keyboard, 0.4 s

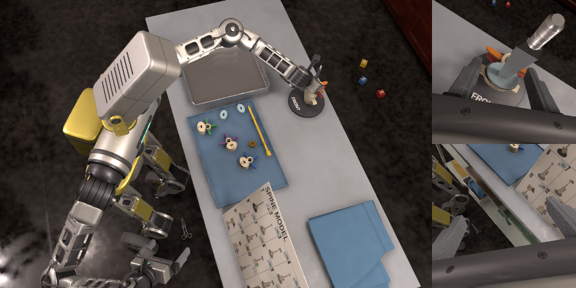R -130 1215 217, 41 60 69, 91 -32 -26, 110. L 414 1322 897, 52 75 40, 61 0 -79, 59. Base. Camera 1477, 1 91 42, 100 -1 0

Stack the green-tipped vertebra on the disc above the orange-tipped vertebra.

L> a14 r12 s10
